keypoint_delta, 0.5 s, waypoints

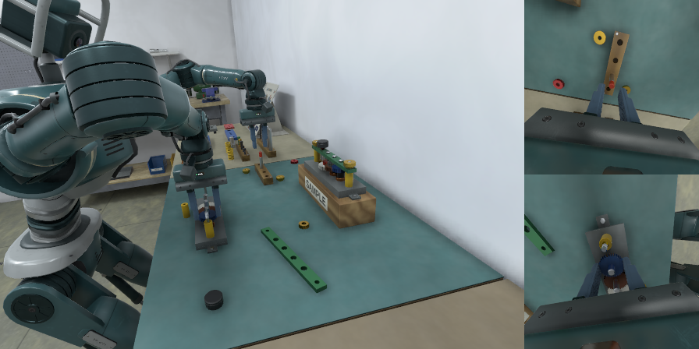R -158 325 595, 0 100 0, -98 0 -21, 39. L -31 270 951, 0 100 0, -98 0 -22, 25. Base. Camera 384, -3 37 93, 100 8 0

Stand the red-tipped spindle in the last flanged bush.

R500501500515500503485500497 L501526501500501500500500500 B500500500
